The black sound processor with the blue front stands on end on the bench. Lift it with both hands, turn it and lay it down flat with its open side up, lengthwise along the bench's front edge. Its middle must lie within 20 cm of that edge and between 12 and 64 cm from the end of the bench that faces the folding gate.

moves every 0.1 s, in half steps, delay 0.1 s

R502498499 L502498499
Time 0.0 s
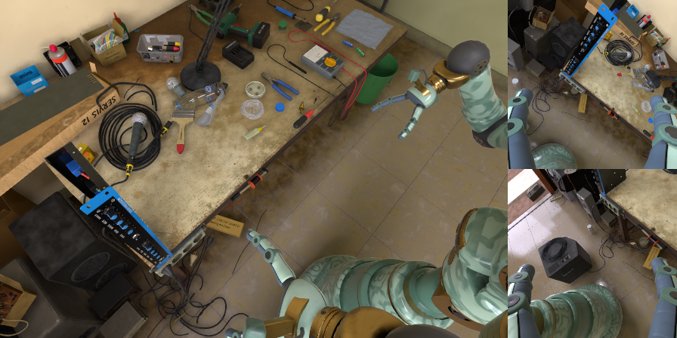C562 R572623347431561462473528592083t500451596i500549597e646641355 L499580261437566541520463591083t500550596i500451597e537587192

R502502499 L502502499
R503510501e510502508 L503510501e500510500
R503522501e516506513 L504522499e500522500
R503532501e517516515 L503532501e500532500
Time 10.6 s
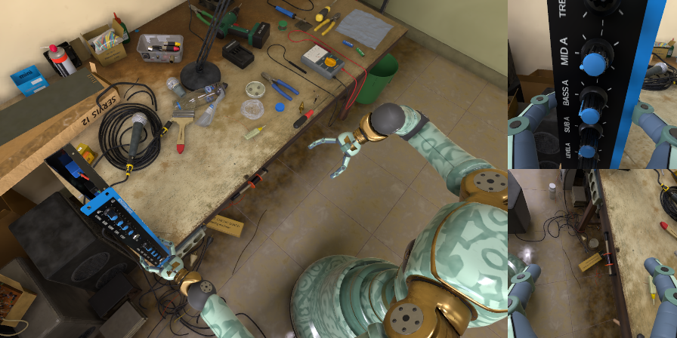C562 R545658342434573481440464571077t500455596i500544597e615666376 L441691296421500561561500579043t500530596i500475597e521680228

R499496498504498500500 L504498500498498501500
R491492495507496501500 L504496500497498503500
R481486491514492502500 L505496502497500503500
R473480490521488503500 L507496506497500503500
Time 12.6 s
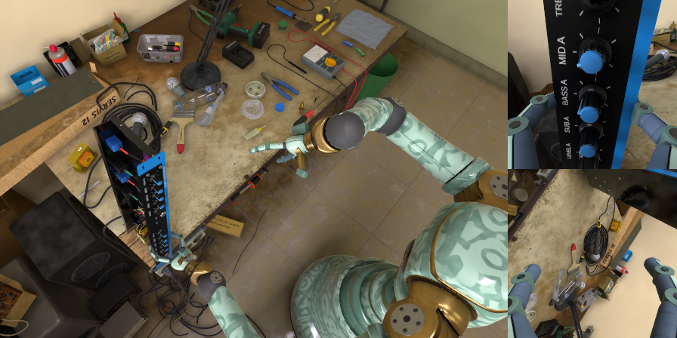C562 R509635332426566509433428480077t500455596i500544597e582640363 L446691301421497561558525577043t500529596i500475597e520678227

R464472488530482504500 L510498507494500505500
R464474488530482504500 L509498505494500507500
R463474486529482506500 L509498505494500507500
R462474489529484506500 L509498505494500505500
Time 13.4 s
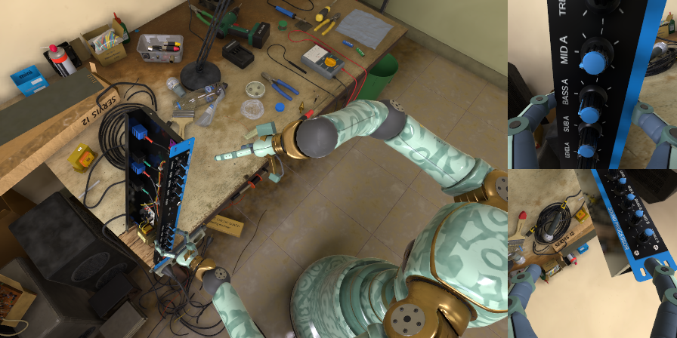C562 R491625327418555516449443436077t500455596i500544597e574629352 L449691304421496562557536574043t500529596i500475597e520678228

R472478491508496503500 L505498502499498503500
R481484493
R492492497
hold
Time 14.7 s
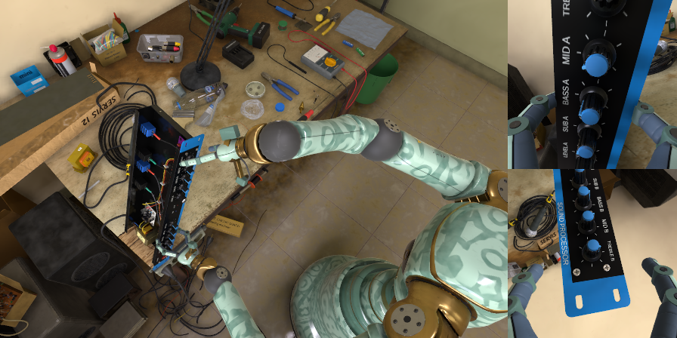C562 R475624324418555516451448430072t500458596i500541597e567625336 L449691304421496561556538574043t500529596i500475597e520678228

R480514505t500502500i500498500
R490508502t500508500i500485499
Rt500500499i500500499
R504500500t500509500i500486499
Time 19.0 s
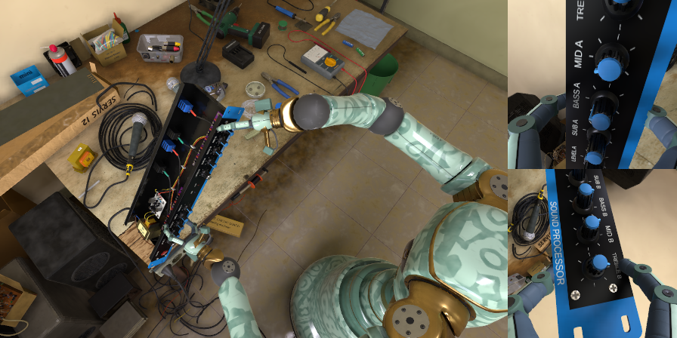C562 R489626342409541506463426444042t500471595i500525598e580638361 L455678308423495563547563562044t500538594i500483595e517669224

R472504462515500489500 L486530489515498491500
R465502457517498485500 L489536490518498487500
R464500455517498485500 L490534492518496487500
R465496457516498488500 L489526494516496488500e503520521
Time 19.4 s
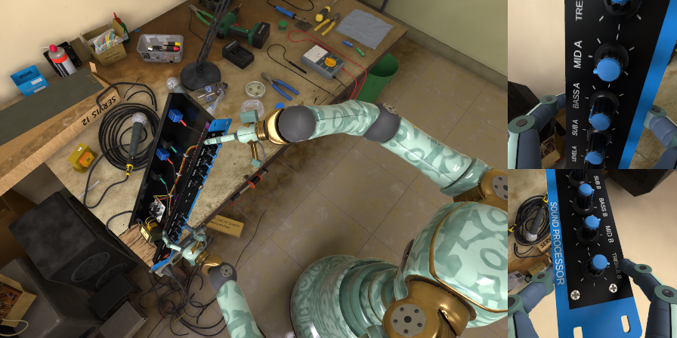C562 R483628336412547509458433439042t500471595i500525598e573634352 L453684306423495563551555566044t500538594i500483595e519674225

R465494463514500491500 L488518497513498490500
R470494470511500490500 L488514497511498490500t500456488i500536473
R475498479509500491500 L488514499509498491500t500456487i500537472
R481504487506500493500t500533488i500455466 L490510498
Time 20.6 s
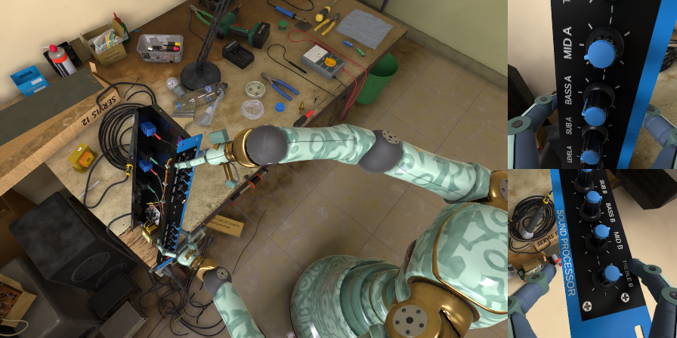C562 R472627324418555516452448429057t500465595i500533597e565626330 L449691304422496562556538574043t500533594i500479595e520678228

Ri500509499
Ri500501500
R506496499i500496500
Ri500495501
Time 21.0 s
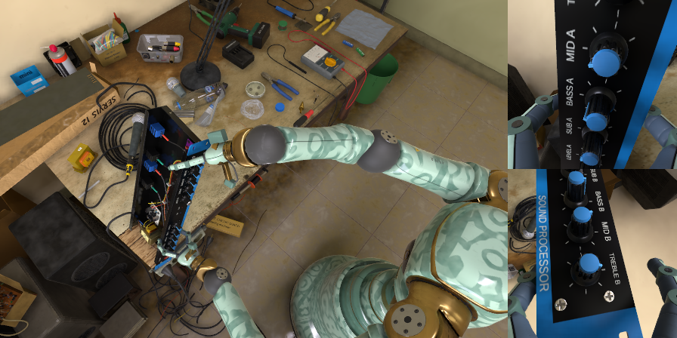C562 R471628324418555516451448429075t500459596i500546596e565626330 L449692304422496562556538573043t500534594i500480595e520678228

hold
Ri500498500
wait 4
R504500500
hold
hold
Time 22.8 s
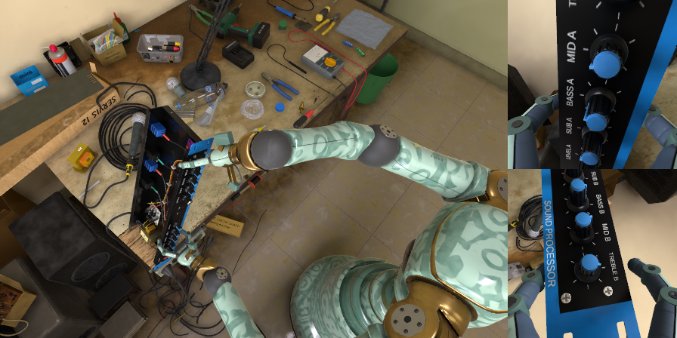C562 R474628324418554520448447433055t500465597i500530598e566627334 L449692304422496562556539573044t500534594i500480595e520678228

R506498499t500498499
Rt500504500i500489498
Rt500521498i500465489
Rt500534492i500453475
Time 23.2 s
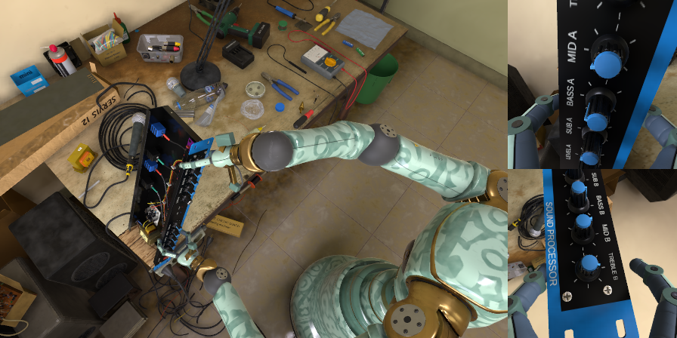C562 R474628324419554521448447433055t500465597i500531597e566627334 L449692304422496562556539573044t500534595i500480595e520678228

Rt500536489i500457473
Rt500539486i500456471
hold
Rt500537486i500456470
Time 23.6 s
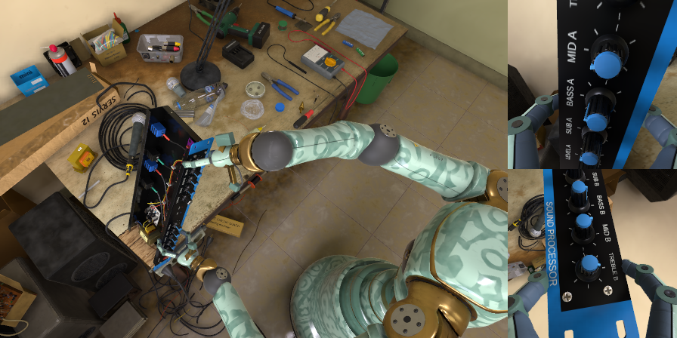C562 R474628324419555521447447433046t500468596i500525597e566627334 L449692304422496562556539573044t500534595i500480595e520678228

Rt500536487i500455469
hold
R507498501499500503500
R511500506497500503500 L506496504499498503500
R522500514494500505500 L509490505496498506500
R533500524491498509500 L513484505493500508500
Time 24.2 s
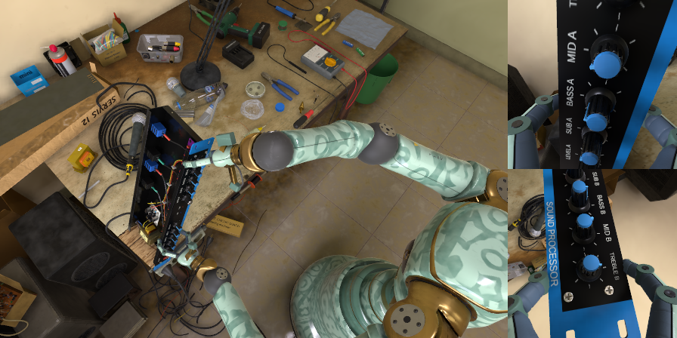C562 R475628325418554520448446434046t500468596i500525597e566628336 L449692304421496562555540573044t500534595i500480595e520678228

R546496532490498511500e530518570 L515470504492498510500e497496499
R556490540487500515500e539518575 L515454504489498514500e490480493
R558484544486498517500 L513442505485498516500
R554480545484498518500 L511438506485496516500
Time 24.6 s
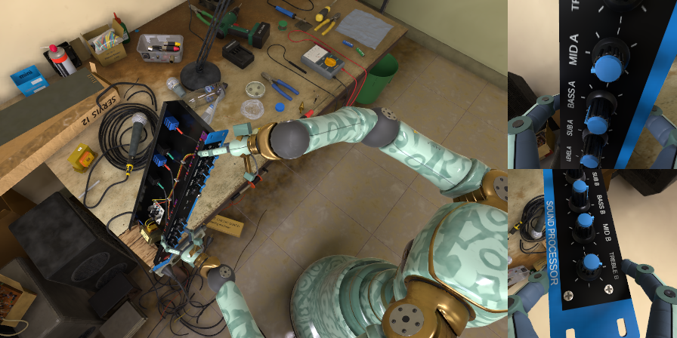C562 R482628331414549516452437438046t500468596i500525597e572631350 L452687305422495562552549570044t500536595i500481595e519675226

R544480537486498513500 L512444508489496514500
R531482525491498509500 L507456506492498512500t500454487i500535473
R519488513496500506500 L503472503497498508500
hold
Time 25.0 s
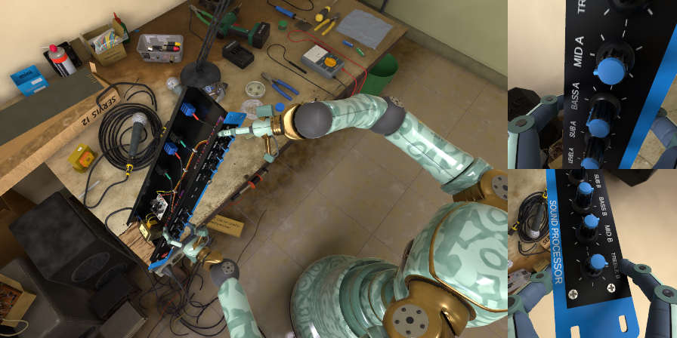C562 R490625339410542511460427444042t500470596i500524597e580635360 L454678307422494563547560565044t500539594i500484595e517669224

hold
L499490498
hold
hold
R511504504499498503500t500532489i500457469 L500496500500496504500
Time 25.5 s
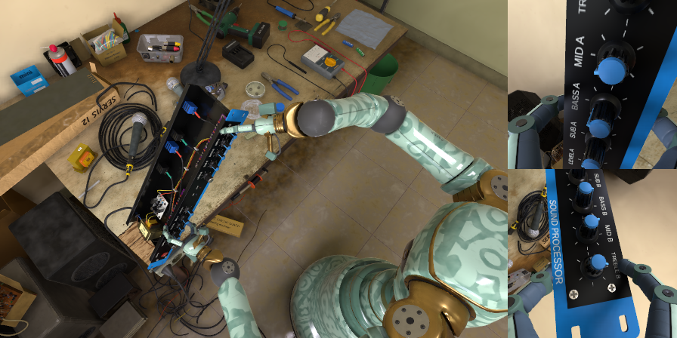C562 R491625339410541511460427445042t500470596i500524597e580636361 L455677307422494563547561564044t500539594i500484594e517669224

R517514508497498503500t500531490i500457471 L503502501498496505500
R525534515494498507500 L505514502495496509500
R530552521492498512500t500530491i500458473 L508522503492496512500
R536568525492498515500 L509530505490496516500
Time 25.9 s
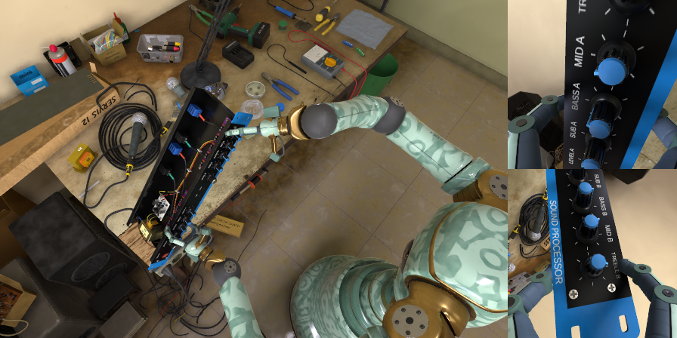C562 R493629341408539509462424447042t500470596i500524597e583640364 L455679307422493562544563563044t500539594i500484594e517670224

R539578526489496518500 L508532503490496520500
R539584528487496519500t500529491 L508530503488496521500
R539584526487496519500 L509528500488496521500
R538584524487496519500e563578508 L509526500487496524500
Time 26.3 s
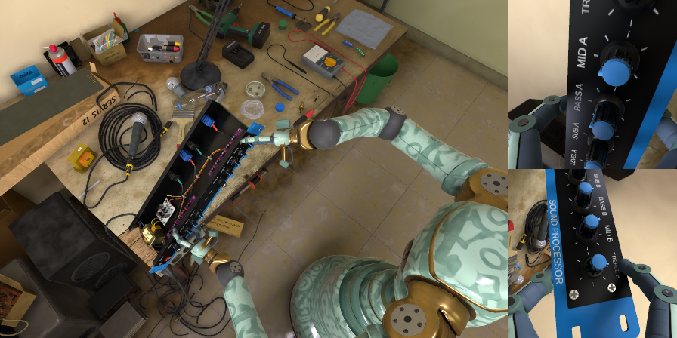C562 R501648348404527504474415455042t500470596i500524597e594657370 L457689308422489562535575556044t500542593i500486594e519675227

R536586525486496522500t500528492i500459474e564576499 L507522501487494524500
R534588526486496522500i500460475 L508520503487494524500
R531588525484496523500t500527493i500460476 L508518503485496525500t500448488
R529588524484496523500 L509516505485496525500
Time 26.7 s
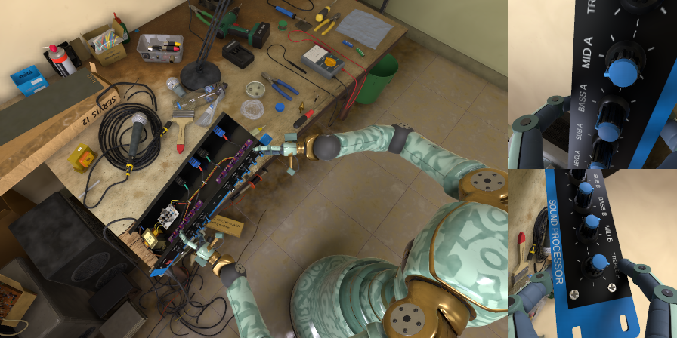C562 R507667353401512500489407465043t500470596i500524598e608674370 L459696309423484562521585548045t500544592i500488593e520679229

R527590525487498524500i500461476 L510516507485496525500
R523590525487498524500 L511518510487496524500
R522588523486496522500 L511520510487496524500
R517576518487496519500t500522494i500472484 L511518510490496520500
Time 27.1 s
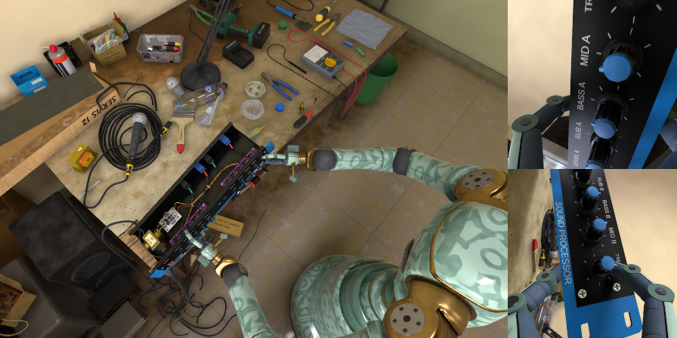C562 R512684358400498498503403474028t500475596i500515595e618691361 L461700310425480563508592538045t500544592i500488593e521682232

R510560513489498514500t500515497i500482492 L510514507492496517500
R506540508492498510500t500509499i500489497 L506508504495498513500
R504524505t500505500i500494499 L503502503498498510500
R504510500497500503500t500502500i500498500 L503498503
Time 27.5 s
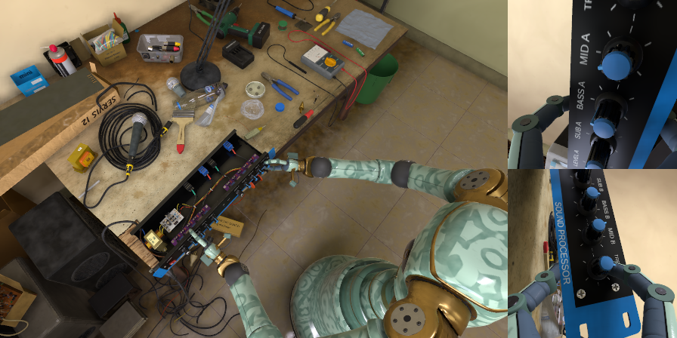C562 R514698361401486497514403482029t500474596i500514595e620697354 L463705312427477564496595530045t500544592i500488594e522684235

Rt500501500i500501501
Rt500499500i500504501
Rt500499500i500505501
Rt500498500
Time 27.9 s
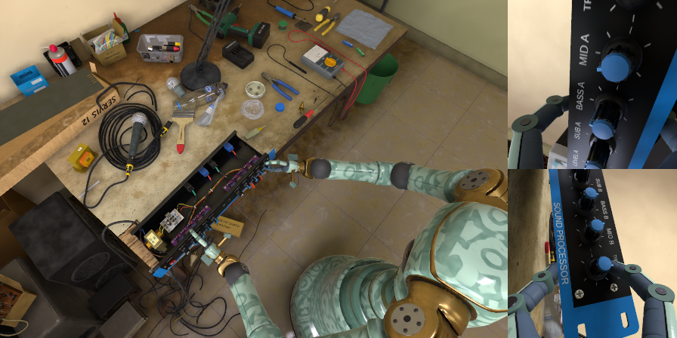C562 R514699361401485497515403483035t500471596i500516596e619698353 L463705312426476563495595530046t500544592i500488594e522685236

R502496499t500507500i500506501
R500496500t500509500 L504490498
R497494499t500511500 L504488500
Rt500509500i500501500 L504490500503498503500
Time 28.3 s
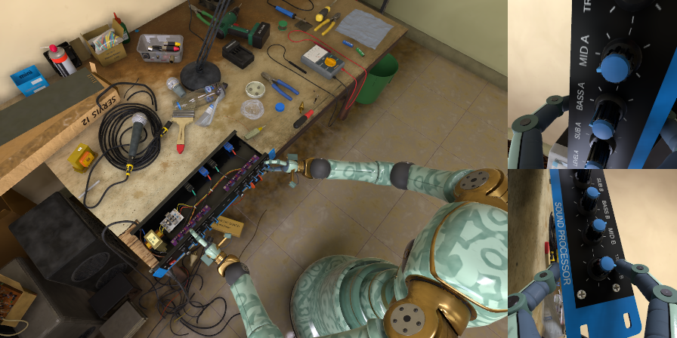C562 R514699361401485497515403483038t500473597i500522597e619698353 L463705312426476563495595530046t500544592i500488594e522685236

Rt500507499
L504492500503500503500
hold
R504498500
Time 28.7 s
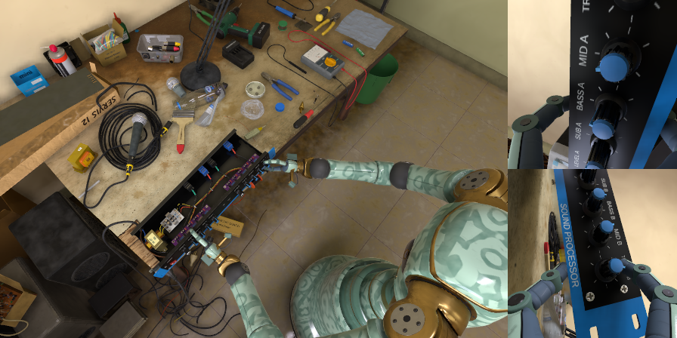C562 R514699361401485497515403483034t500479596i500523597e619698353 L463704312426476563495595531045t500544592i500488594e523685236

R504504500498500501500t500503500 L503496501500500504500
R504514500496500502500 L503498501498500505500
R504528500493502503500t500502500 L503504503494500505500
R506538499489502505500t500502499 L503508503492500506500
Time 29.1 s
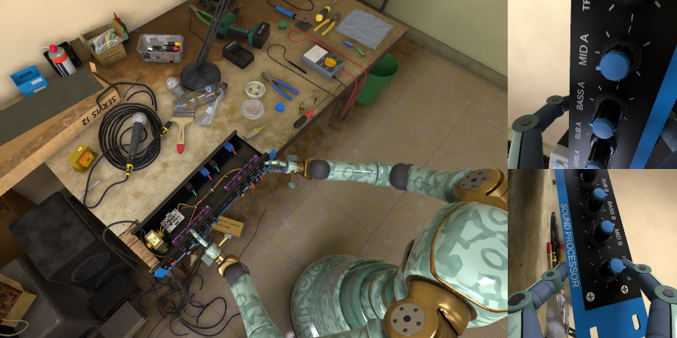C562 R514701361401485497516402485034t500478597i500524597e619698353 L463705312427476564494596529045t500544592i500488593e523685236

R507542501487502506500i500498500 L503510503491500509500
R507542501488502508500t500502499i500499500 L504510505491502509500
R506540499490500507500 L503510503490502507500
R505536497491500504500 L503512501492500506500
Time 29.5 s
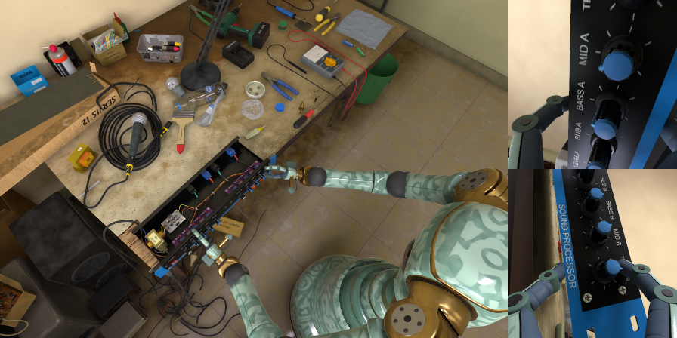C562 R515710361402481500519402492035t500477596i500523597e617701347 L464708312428478566490597522045t500544592i500488593e523685237

R503528497493502503500 L501510502494500505500
R501520497495502503500 L501508502495500504500t500448487
R502512499496500502500 L500506500
R502506499 L502504499
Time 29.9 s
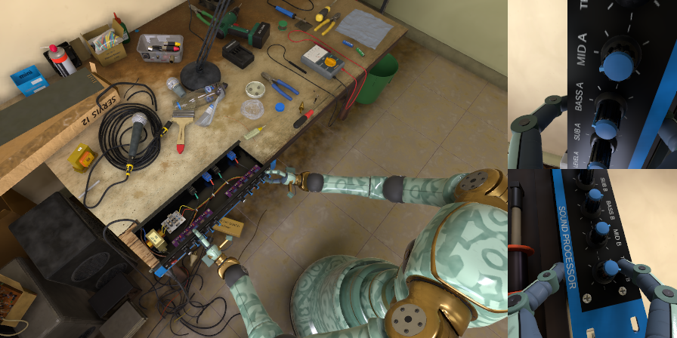C562 R515717361403478502522403497036t500476596i500523597e614703344 L464711313429479568487598516044t500542592i500487593e523686238

Rt500505500
hold
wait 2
Rt500496500i500506500 L503500501497502499500t500462496i500525485
Rt500486499i500517499 L503502501t500489501i500509497
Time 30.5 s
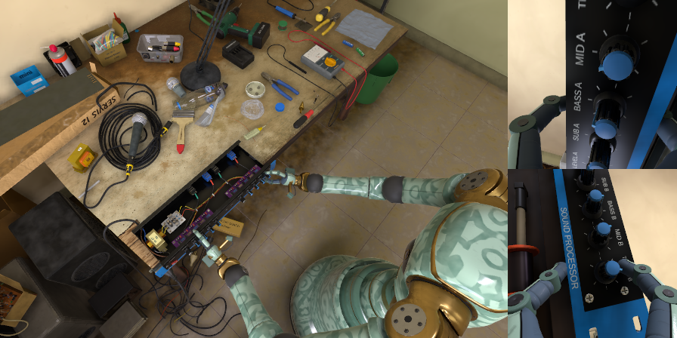C562 R515718361403478502522403498036t500477597i500524597e614703344 L464712313429479568487598516044t500541592i500486593e523686239

R502494499t500483499i500519499 L502502499t500502499i500501500
R503492501t500488499i500511499 L502502499t500506498i500499500
R503492501t500496500i500502500 L503504501t500506499i500496501
R502492499 L503506501t500507501i500480502
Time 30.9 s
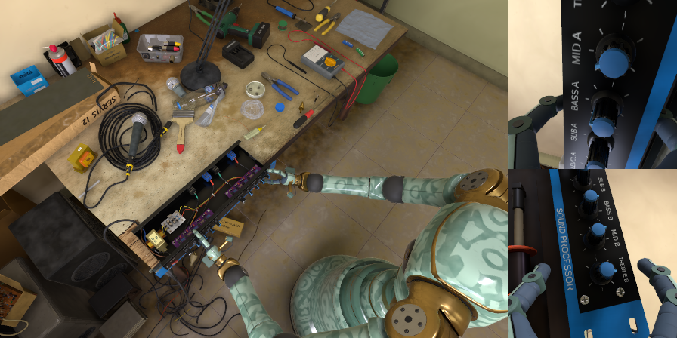C562 R515717361403478502522403498067t500461596i500540596e614702344 L464713313430480568487598515049t500542592i500482594e523686239

R502492499 L502506499t500500503i500477501
R502492499 L502504499t500493503
R504494498 L504502498t500492503i500494500
R506494495 L508502494t500494502
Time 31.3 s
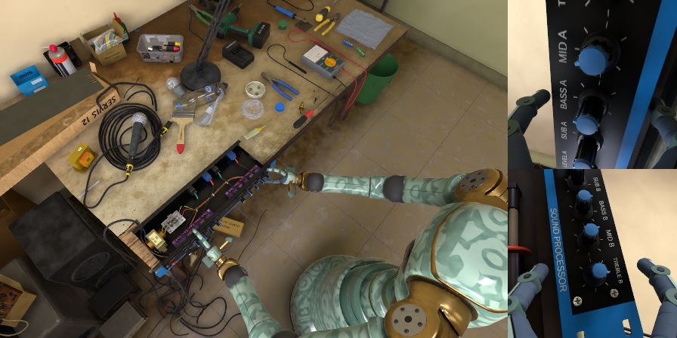C562 R515716361403478502522403498066t500461596i500538597e614702344 L464714313430480568487598515073t500545594i500461596e523687240

R513494490 L523500478e500494476
R517496483 L534496464
R518496481 L535494462i500501500
R516490482 L530490469
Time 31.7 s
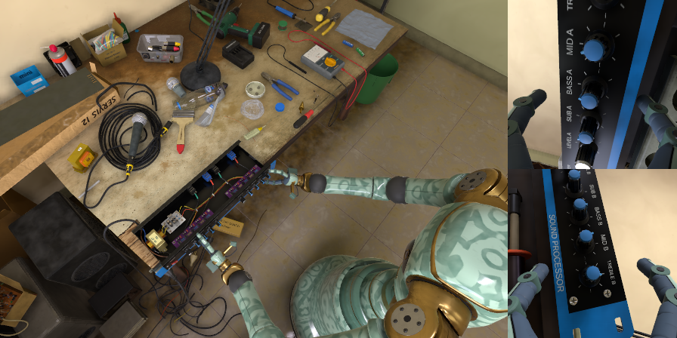C562 R517715360403478502522403498066t500461596i500538597e617704344 L467715310430480568487598515067t500539596i500461597e524686235

R512482488 L519482480
R508476494 L509474491
R499478503 L501476502
R491484509 L492484510
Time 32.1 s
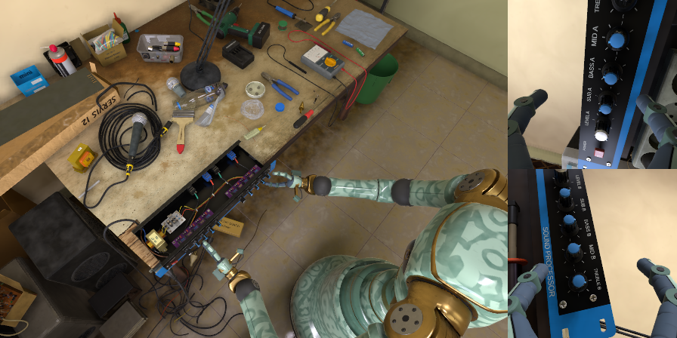C562 R519712356403478502522403498066t500461596i500538597e621705343 L472712304430480568487598515066t500539596i500462597e524684228

R485490516 L483490517
R481496520 L479496521
R477498522 L476496524
R477498522 L474496525
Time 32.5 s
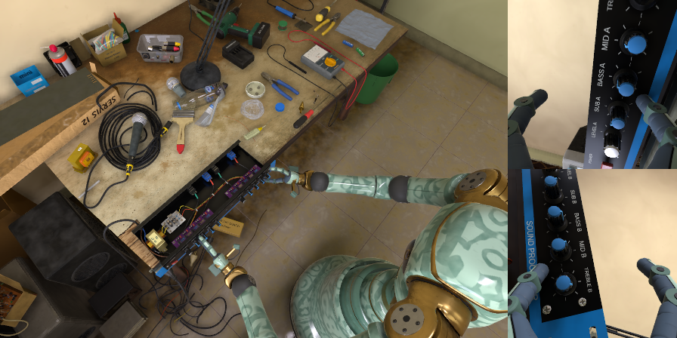C562 R516710359403478502522403498066t500461596i500538597e618703345 L468710307430480568487598515066t500538596i500462597e523684230

R481498520 L476496524
R483498517 L481496522
R490498511 L487496515
R494498507 L492496510
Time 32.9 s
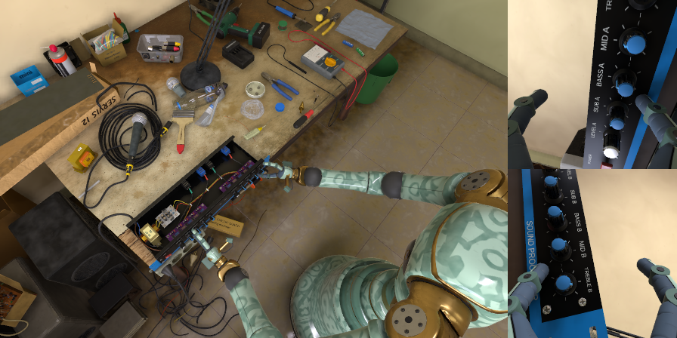C562 R511710363403478502522403498066t500461596i500538597e612701347 L463710311430481568488598515066t500538596i500462597e522685236

hold
hold
hold
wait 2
R503500501
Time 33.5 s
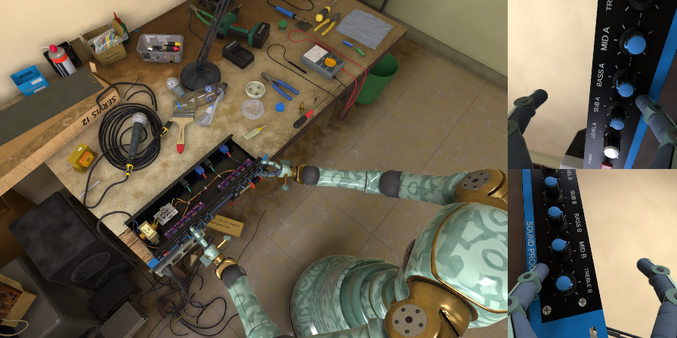C562 R511710364403478502522403498066t500461596i500538597e610700347 L462710313430481568488598515066t500538596i500462597e522685238

hold
hold
R504498498
hold
R502498499
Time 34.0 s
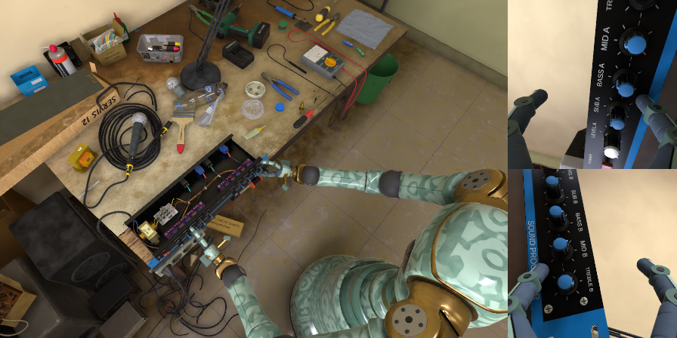C562 R511710364403478502522403498066t500461596i500538597e611700347 L462710313430481568488598515066t500539596i500462597e522685238

R505498497 L504496498
R511498490 L510496493
R524496480t500491500i500511500 L522496481t500510500i500489500
R536494468t500489500 L536494468t500511500e504492461
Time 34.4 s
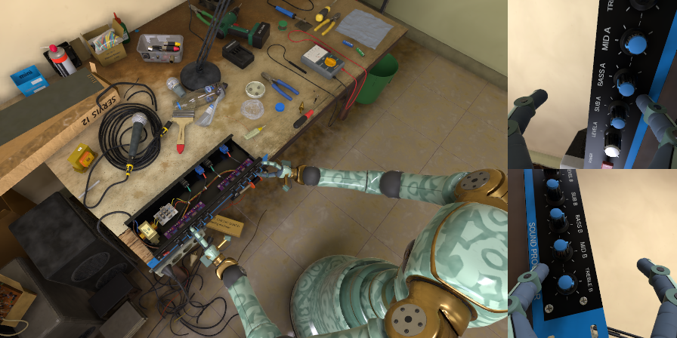C562 R511710364403478502522403498066t500461596i500538597e612701347 L463710312430481568488598515066t500539596i500462597e522685237

R544490462 L544488462e506486451
R545484459 L548484460e508484450
R544480462 L544480462
R539478466 L537478465
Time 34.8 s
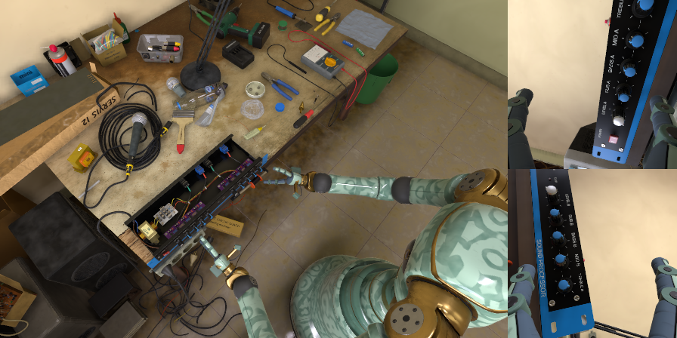C562 R520709356403478502522403498083t500450596i500549597e622704343 L471708305430480568487598515083t500550596i500451596e524682227

R530478475 L529478473
R518482483 L521482484
R511490490 L512488492
hold
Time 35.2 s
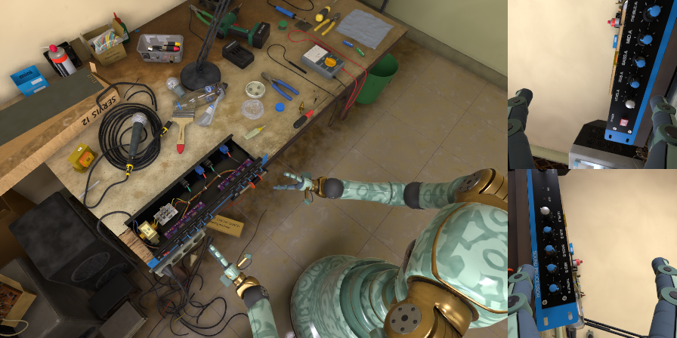C562 R526705350403478502522403498083t500450596i500549597e630706341 L477704299430480568487598515083t500550596i500451596e525678219

hold
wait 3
L502500499
hold
L502500499
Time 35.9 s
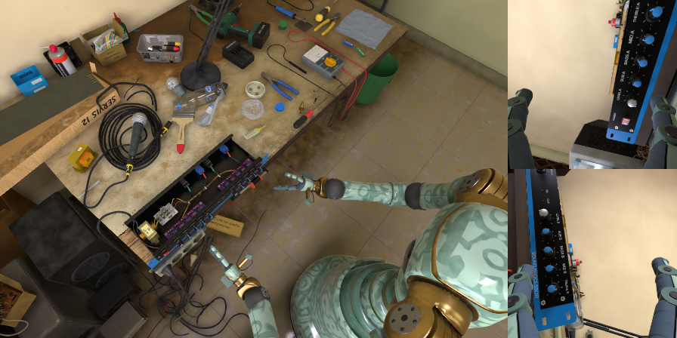C562 R526704350403478502522403498083t500450596i500549597e630706340 L478704298430480568487598515083t500550596i500451596e525678218

hold
hold
hold
hold
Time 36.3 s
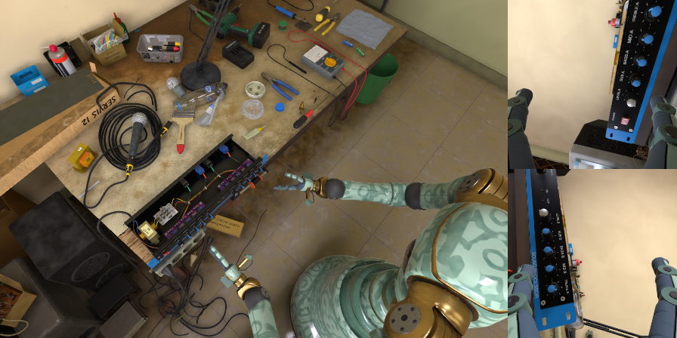C562 R526704350403478502522403498083t500450596i500549597e630706340 L478704298430480568487598515083t500550596i500451596e525678218

hold
hold
hold
hold
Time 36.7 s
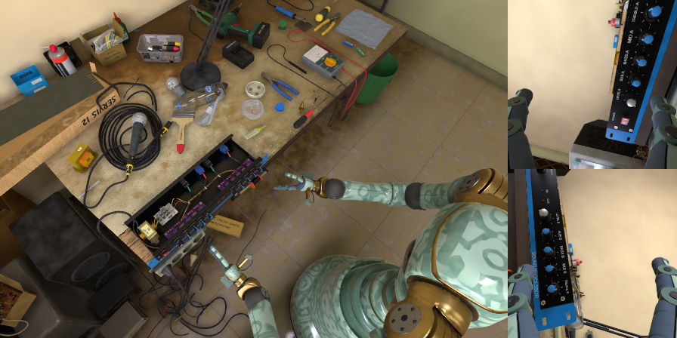C562 R526704350403478502522403498083t500450596i500549597e630706340 L478704298430480568487598515083t500550596i500451596e525678218

done
